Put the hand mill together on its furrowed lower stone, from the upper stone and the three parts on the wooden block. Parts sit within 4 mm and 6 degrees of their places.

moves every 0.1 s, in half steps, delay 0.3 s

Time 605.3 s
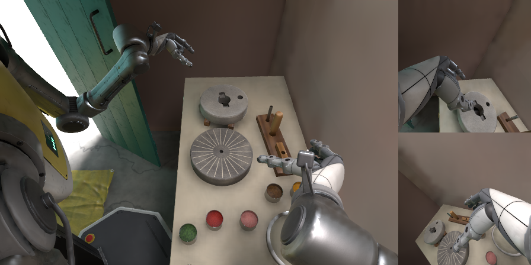C551 R545603317470553579595516526104t509490633i525612635m507613635r489613631e497609202 L492626436576565493495495400041t512489634i516412636m507453580r489456571e387649390

L596542469504516504500t501493500i500504500e552484521
L596542469504518504500t499499500i500506499e550476535
L594544471502518504500t500503500i500501500e554474529
L596544471502518504500t500500501i500501500e562472523
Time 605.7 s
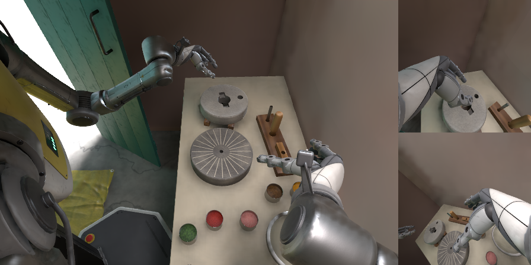C551 R545603317470553579595516526104t509490633i525612635m507613635r489613631e497609202 L513636429572568486483497401024t514478634i516423636m507453580r489456571e396646395

L596542469502518504500t500498500i499500500e566466531
L594542469502516504500t501487498i501512497m500500498r500500499e568464525
L588538473504516504500t501497500i499500500m500500501r500501500e568458527
L576532475502514504500t500499500i500497500m500500501e564458521
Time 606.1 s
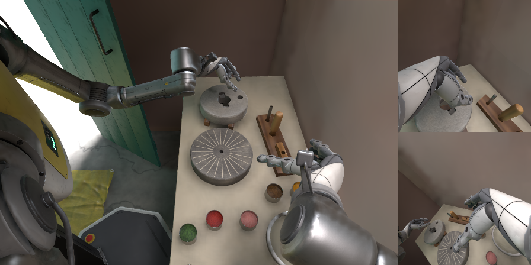C551 R545603317470553579595516526104t509490633i525612635m507613635r489613631e497609202 L531645423568571479472499404024t514479634i517425635m507453580r489456571e407641400

L554524485502510502500r500500501e550468511
L534514490500506502500e534476510
L514504496500504500500e518486508
L502498500e508494504
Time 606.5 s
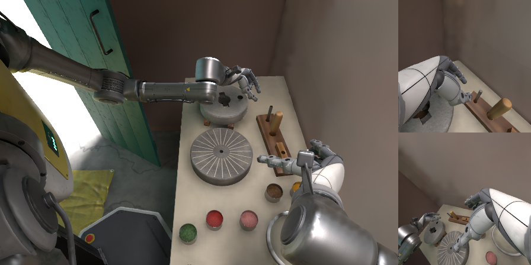C551 R545603317470553579595516526104t509490633i525612635m507613635r489613631e497609202 L552654415562574473460500408017t515473634i516426635m507453580r489457571e421633406

L496498500500500500500
hold
R498498500 L498498500
hold
hold
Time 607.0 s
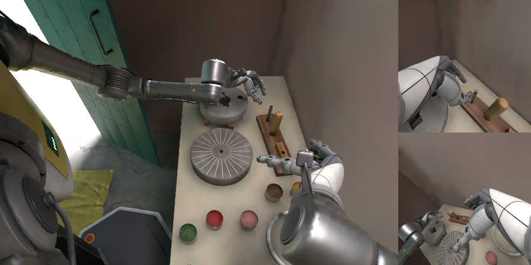C551 R545603317470553579595516526104t509490633i525612635m507613635r489613631e497609202 L555656414561574472458500409019t515473634i517425635m507453581r489456572e425630407

hold
L496496500
hold
hold
L508512496t500499500i500499500
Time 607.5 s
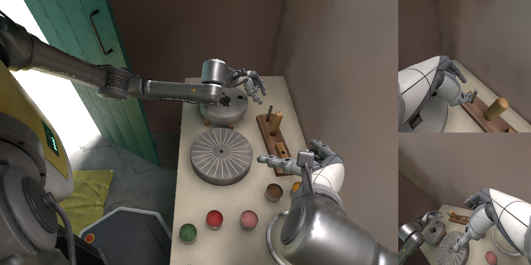C551 R545603317470553579595516526104t509490633i525612635m507613635r489613631e497609202 L555656414561574472458500409019t515473634i517425635m507453581r489456572e425630407

L518524492t501496500i500502500
L524528490i500503500
L522526490
L520524492i499503500
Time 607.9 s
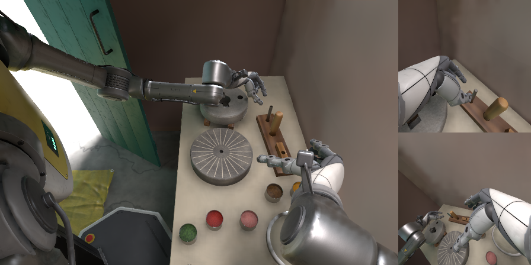C551 R545603317470553579595516526104t509490633i525612635m507613635r489613631e497609202 L556657414561574472458500409019t515473634i517425635m507453581r489456572e426630406

L516522492t500498500i500502500m500500499r500500499
L514518494t500493499i500506499m500500497r500500497
L512516492t500500501i500501500m500501500r501500500
L506510496t500499500i500502500m500500501r500500501
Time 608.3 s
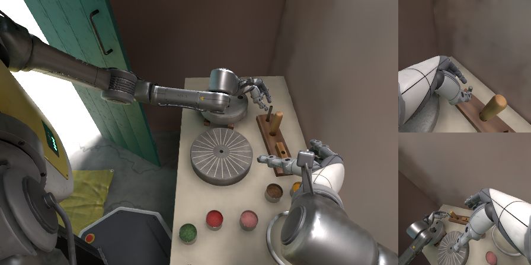C551 R545603317470553579595516526104t509490633i525612635m507613635r489613631e497609202 L562664412560574472458500409013t515470634i516428635m507453580r489456572e431629402

Lt499504501i499499501
Lt500502500
Lt500499500
Lt501494500i501504500
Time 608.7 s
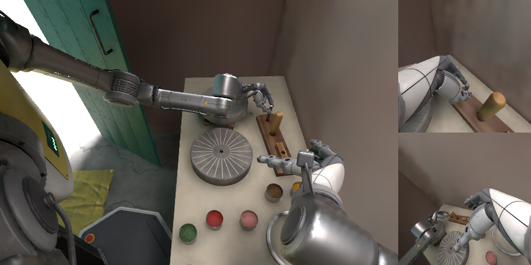C551 R545603317470553579595516526104t509490633i525612635m507613635r489613631e497609202 L564667411560574472458500409009t516467634i517430635m507453580r489456571e434629399

Li501506500
Lt501495500i501506500
Lt501495500i501506500
Lt501496500i501506500
Lt500499500i500503500
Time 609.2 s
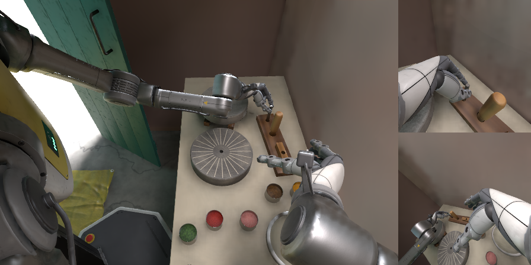C551 R545603317470553579595516526104t509490633i525612635m507613635r489613631e497609202 L564667411561574472458500409005t516464634i517433636m507453580r489456571e434629399

Lt500496498i500505498m500500499r500500499
L498498500t501491496i501509496m500500497r500500497
Lt501487496i502511496m500500496
Lt501488496r500500497
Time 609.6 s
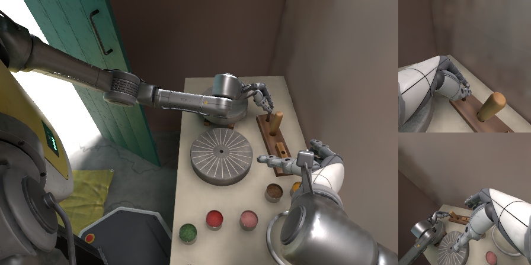C551 R545603317470553579595516526104t509490633i525612635m507613635r489613631e497609202 L564667411561574472458500409001t516462635i517437636m507453580r489456571e434629399

Lt501489497m500500497r500500497
Lt501489497m500500497r500500497
Lt501489497i501511496m500500497r500500497
Lt501489497m500500497r500499497
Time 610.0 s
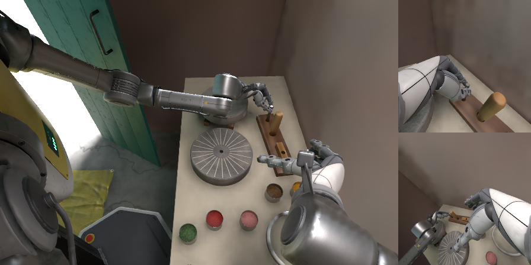C551 R545603317470553579595516526104t509490633i525612635m507613635r489613631e497609202 L564667411560574472458500409000t517461634i518438636m507453577r489456568e434629399

L496494500t501489496m500500497r500499497
L498480500t501489496m500500497r500499497
L496462500t501489496m500500497r500499497e502490516
L494444498t501489496m500500497
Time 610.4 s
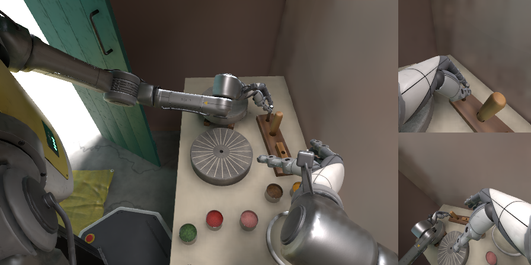C551 R545603317470553579595516526104t509490633i525612635m507613635r489613631e497609202 L564667411560574472458500409000t517461634i517438635m507452573r489456564e434629399

L488434494t501489496m500499497r500499499
L474442478500504498500t501489496r500499499e482500522
L456458464500506498500t501489497e466502536
L438470453500506500500t501489497e454512530
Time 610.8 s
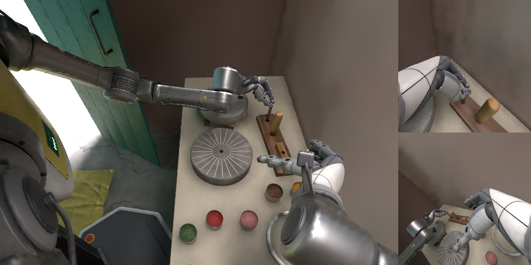C551 R545603317470553579595516526104t509490633i525612635m507613635r489613631e497609202 L564658410561574472458500409000t517461634i517438635m507452569r489454561e434628401

L425478443500508500500t501489497e446530503
L419484437500508500500t501489496e442540487
L417488433498510500500t501489496e442536487
L419494433498510500500t501489496e442532489
